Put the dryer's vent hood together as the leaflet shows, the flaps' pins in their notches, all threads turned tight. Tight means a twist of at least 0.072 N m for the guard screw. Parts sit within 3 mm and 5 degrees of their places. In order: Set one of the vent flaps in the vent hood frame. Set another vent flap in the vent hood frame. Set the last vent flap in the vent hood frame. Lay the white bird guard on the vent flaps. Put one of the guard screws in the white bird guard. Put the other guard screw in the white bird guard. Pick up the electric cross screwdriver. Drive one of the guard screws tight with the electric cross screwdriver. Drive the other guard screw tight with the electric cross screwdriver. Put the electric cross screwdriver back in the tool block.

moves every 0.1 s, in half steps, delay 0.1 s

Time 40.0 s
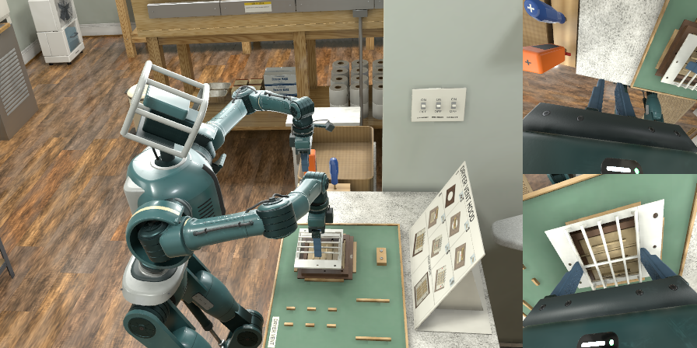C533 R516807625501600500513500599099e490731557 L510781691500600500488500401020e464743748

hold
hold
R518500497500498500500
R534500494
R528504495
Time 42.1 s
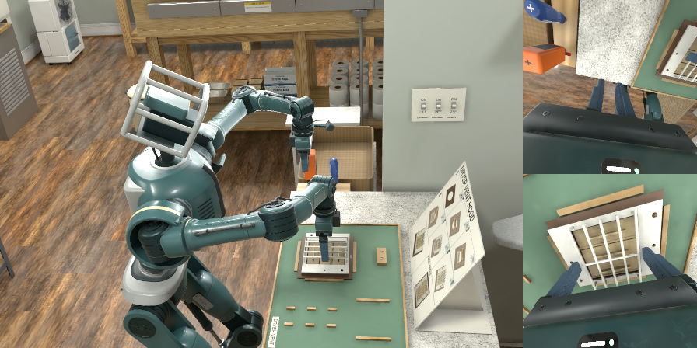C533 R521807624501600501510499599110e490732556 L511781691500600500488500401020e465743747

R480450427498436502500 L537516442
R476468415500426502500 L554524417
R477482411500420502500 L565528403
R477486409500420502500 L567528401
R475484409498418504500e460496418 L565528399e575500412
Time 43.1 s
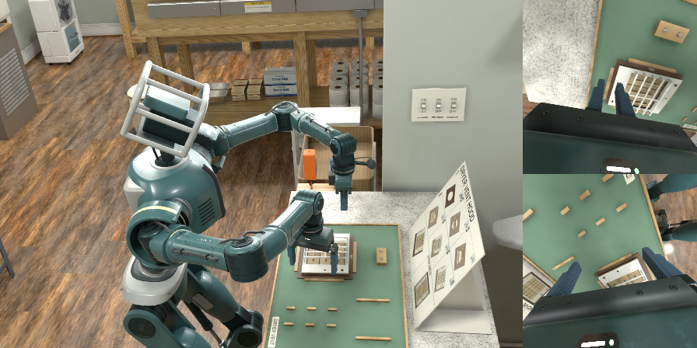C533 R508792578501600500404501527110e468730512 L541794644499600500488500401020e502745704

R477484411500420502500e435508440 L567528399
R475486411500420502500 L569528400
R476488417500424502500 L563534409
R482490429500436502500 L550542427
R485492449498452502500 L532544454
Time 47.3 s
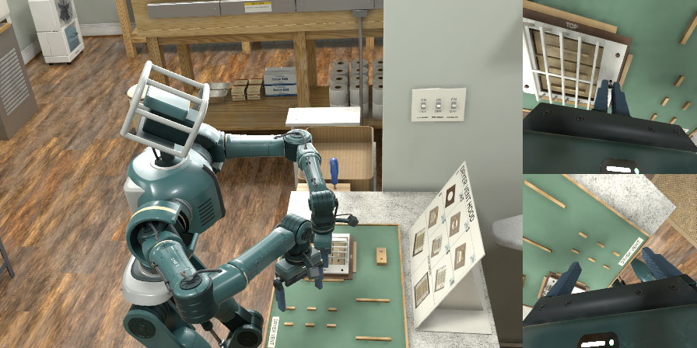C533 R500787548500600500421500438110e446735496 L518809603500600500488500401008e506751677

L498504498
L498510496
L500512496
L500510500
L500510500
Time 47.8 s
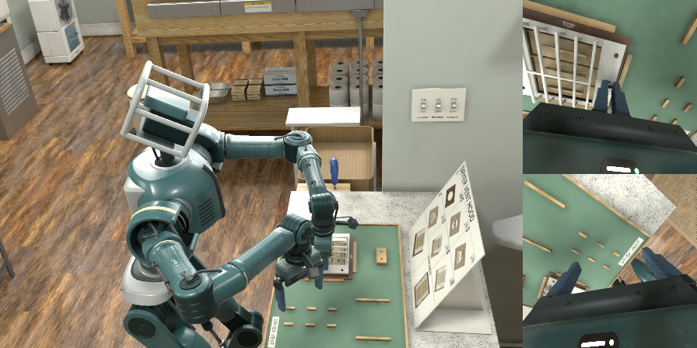C533 R500787548500600500421500438110e446735496 L518811603500600501488501401008e506752677

L500510500
L500506500
hold
L500500500
hold
L500500500500500500510
L500500500500500500509
hold
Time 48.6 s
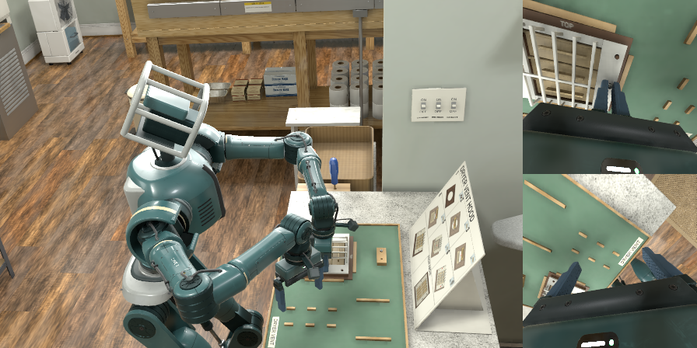C533 R500787548500600500421500438110e446735496 L518812603500600501488501401008e505753677

hold
hold
hold
L500496500
L504476502
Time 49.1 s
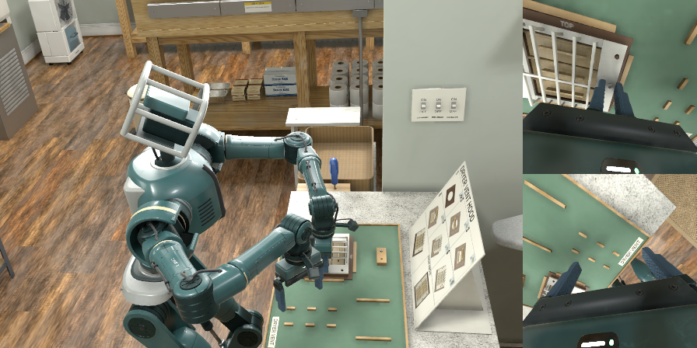C533 R500787548500600500421500438110e446735496 L518812603500600501488501401017e505753677

L514454507
L547452521
L580464536500500500503
L602482547e501486514
L612494550e500492504
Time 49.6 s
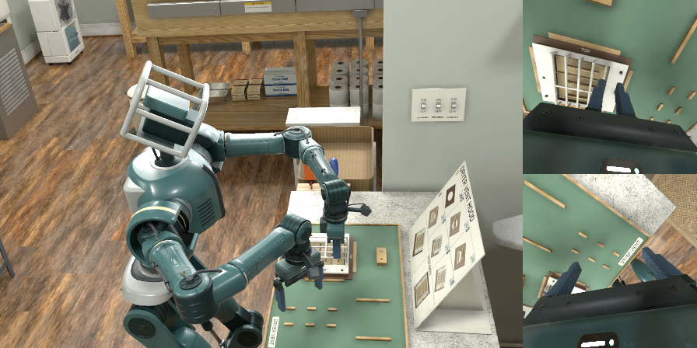C533 R500787548500600500421500438110e446735496 L533803609500600500488500401020e506748679

L614498550e500498492
L608504548e499502478
L592516541e498506470
L570530532498500498503
L541534518
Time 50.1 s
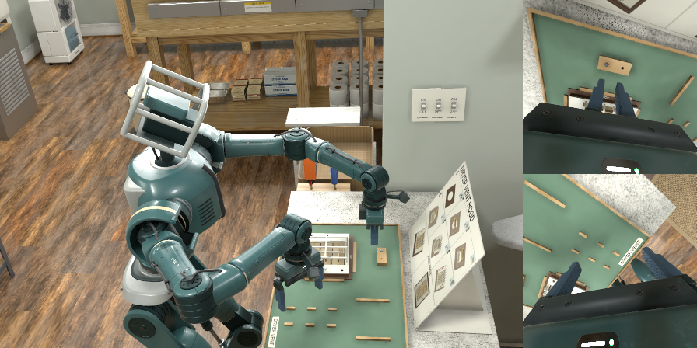C533 R500787548500600500421500438110e446735496 L559805621499600499488499401022e505750673

L516532507
L504520498
L500510498
hold
hold
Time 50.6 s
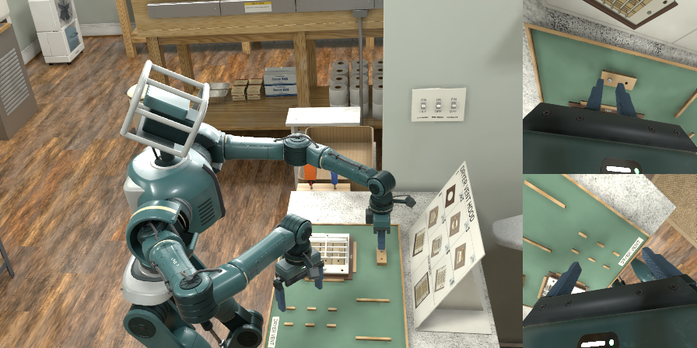C533 R500787548500600500421500438110e446735496 L562810622500600499488499401023e505752672

hold
L500514500502500500492
L500528500
L500530498
L500522500
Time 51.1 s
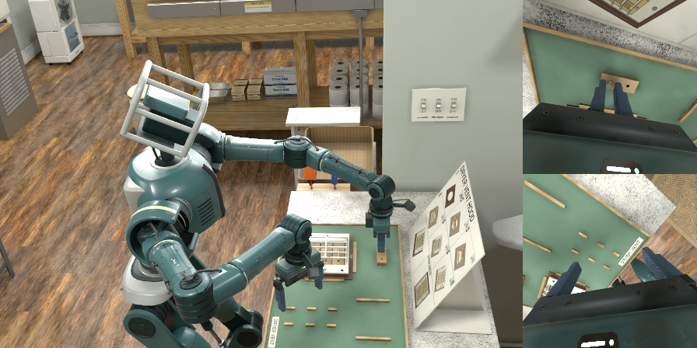C533 R500787548500600500421500438110e446735496 L562814622500600500488500401015e505754671

hold
L500504500
hold
L500502500500500502485
hold
hold
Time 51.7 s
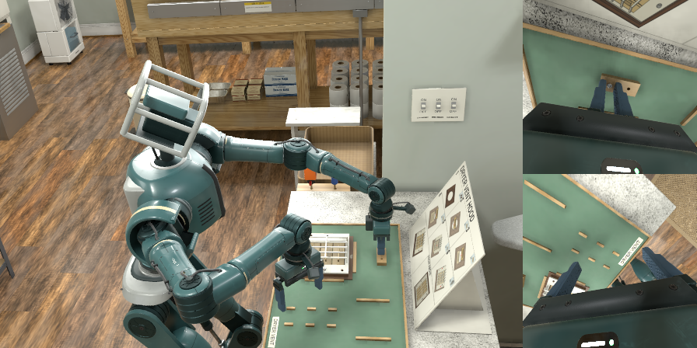C533 R500787548500600500421500438110e446735496 L561816621499600500488500401009e505755670

hold
hold
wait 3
L500476500
L496452502
L473438515
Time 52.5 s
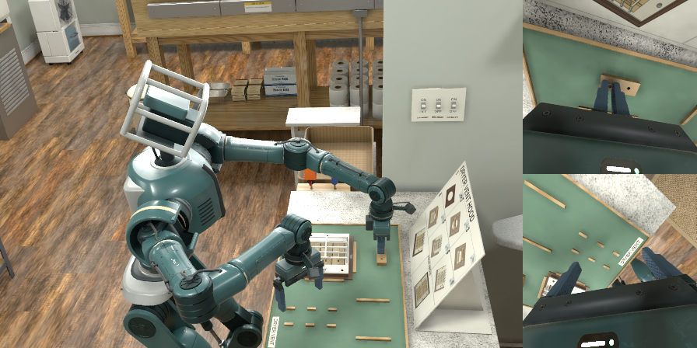C533 R500787548500600500421500438110e446735496 L561812622499600500488500401008e505753672

L444444529e505466586
L422464544
L405486551
L397498555
L393502556
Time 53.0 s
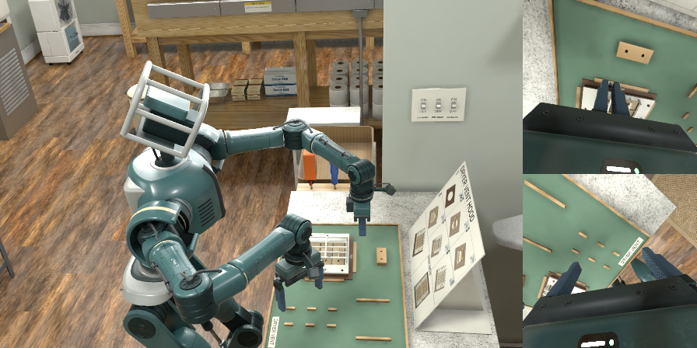C533 R500787548500600500421500438110e446735496 L543803632501600500488500401008e503749699

L403506551e474500579
L420514542e475500563
L446522527
L475526515
L494520504
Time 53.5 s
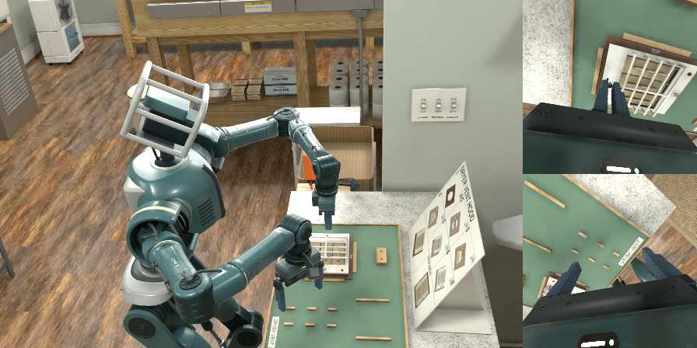C533 R500787548500600500421500438110e446735496 L523806643500600500488500401008e498750714

L498512500
hold
L500502500
hold
hold
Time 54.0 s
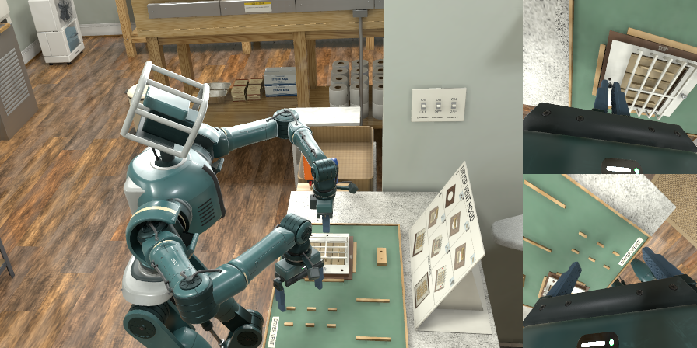C533 R500787548500600500421500438110e446735496 L523808643500600500488500401008e498751714

L500508500
L502514500
L502516500
L500512500
L498512500
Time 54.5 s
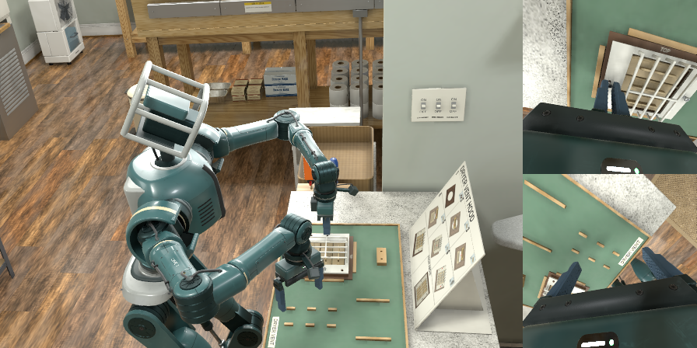C533 R500787548500600500421500438110e446735496 L523811643500600500488500401008e498752713

L500510500
L500506500
hold
hold
L500498500500500500510
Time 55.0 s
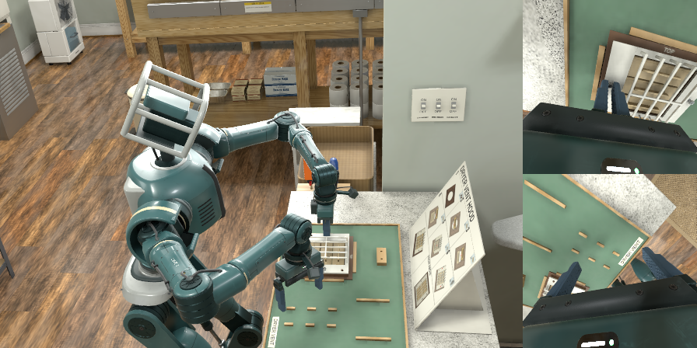C533 R500787548500600500421500438110e446735496 L523813643500600500488500401008e498753713

L500498500500500500509
hold
hold
L500496500
L500476504
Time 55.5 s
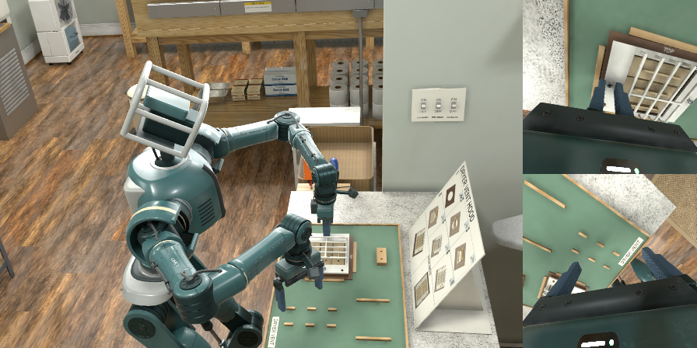C533 R500787548500600500421500438110e446735496 L523812643500600500488500401017e498753713

L499452514500500500507
L495436548
L492432584500500500511
L488438608e441472585
L488448614500502500508e431476585
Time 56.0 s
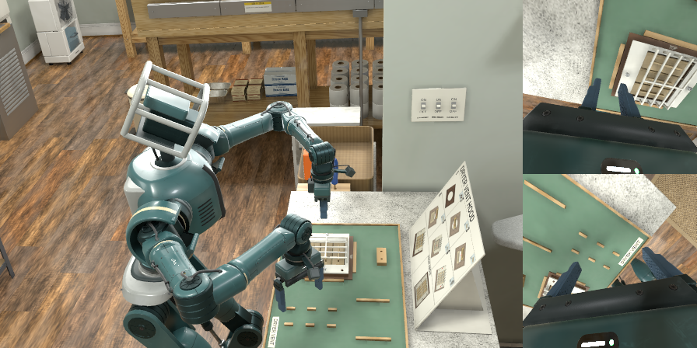C533 R500787548500600500421500438110e446735496 L521797659500600500488500401032e489746727

L488452618e426480578
L488452620500502502508
L488450618
L488454620502500500509
L488460622502500500500
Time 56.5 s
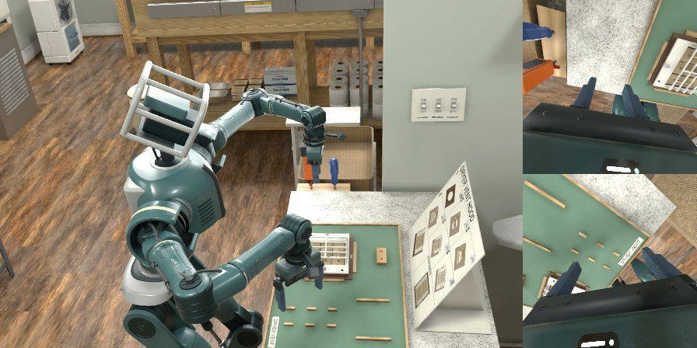C533 R500787548500600500421500438110e446735496 L518784690500600500486500401056e468743745

L487468624502502502509
L487478624
L488490622500502500506
L488500610
L489508590502500500500
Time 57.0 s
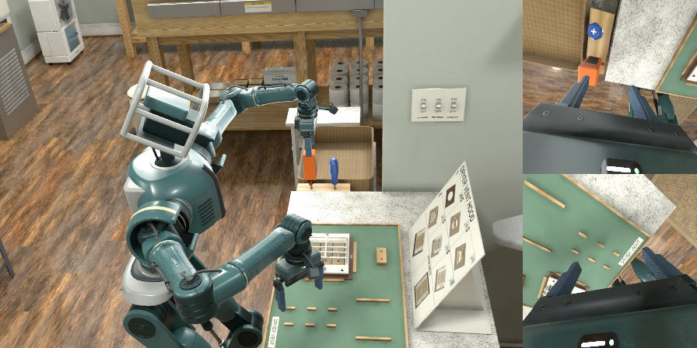C533 R500787548500600500421500438110e446735496 L515779722500600499485499401071e450746754

L495518556
L499522524
L500516508
hold
hold
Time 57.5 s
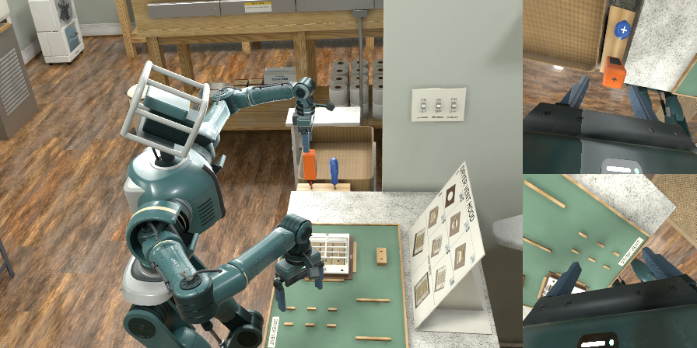C533 R500787548500600500421500438110e446735496 L514783730500600500485500401071e446747755

L500500498
hold
hold
L502518494500498500492
L505536488502496500489
L503556490
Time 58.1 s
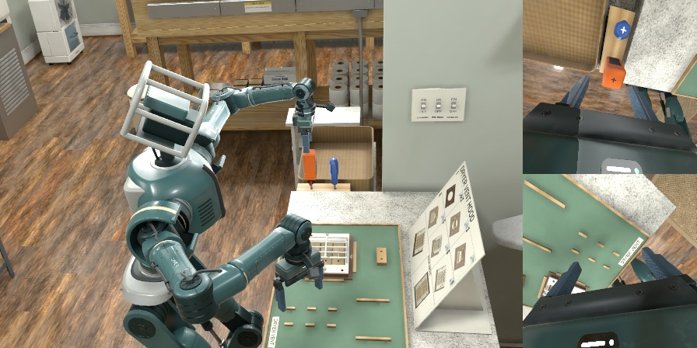C533 R500787548500600500421500438110e446735496 L514785729500600500486500401067e446747755

L502566494502498500500
L500568498
L500560500
L498544502
L498528502
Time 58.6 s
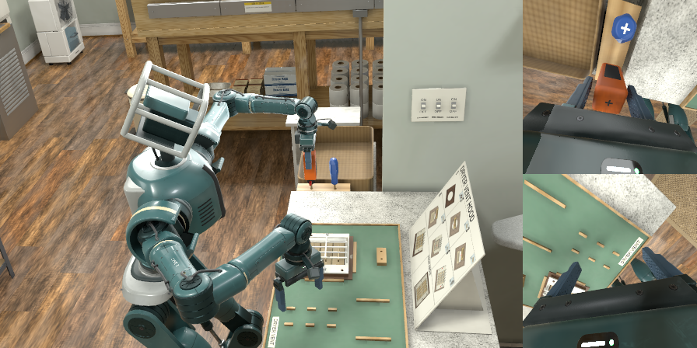C533 R500787548500600500421500438110e446735496 L515802728499600502487501401060e445748755

L500514500
hold
hold
L500498500500500500460
L500498500500500500460
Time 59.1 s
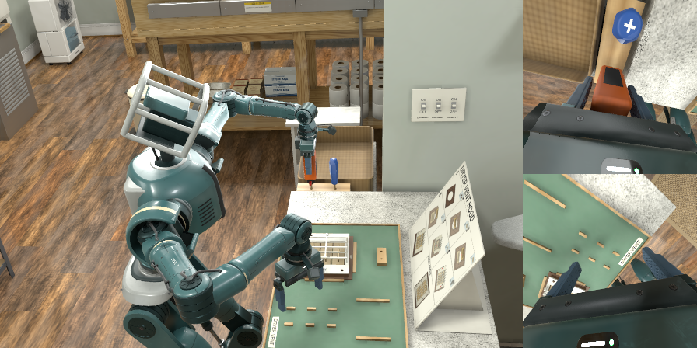C533 R500787548500600500421500438110e446735496 L515804728500600501487501401060e445749755

L500500500500500500460
L500500500500500500460
L500500500500500500490
L500500500500500500490
L500500500500500500490
hold
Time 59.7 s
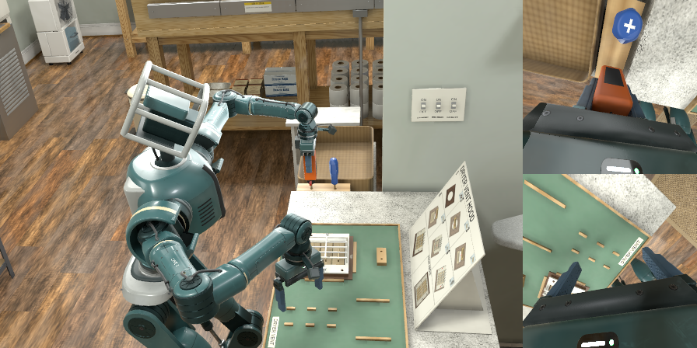C533 R500787548500600500421500438110e446735496 L515804728500600502487501401042e445749755

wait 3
L500474500
L500446498
L500418498
L502402498
L502390498
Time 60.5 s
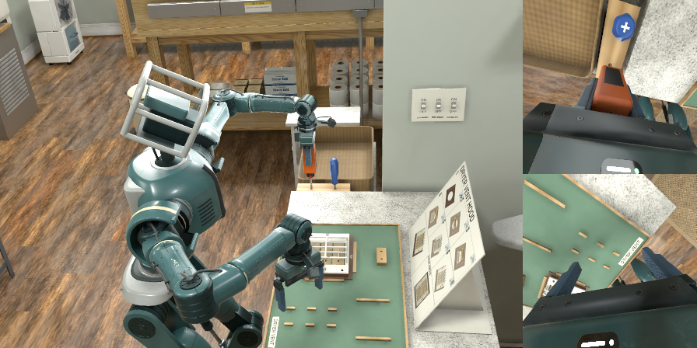C533 R500787548500600500421500438110e446735496 L515791728499600502487501401042e446747755

L502394492e524482491
L504410466e535478488
L507432436e545478484
L511460406500500500500e555480479
L512484386
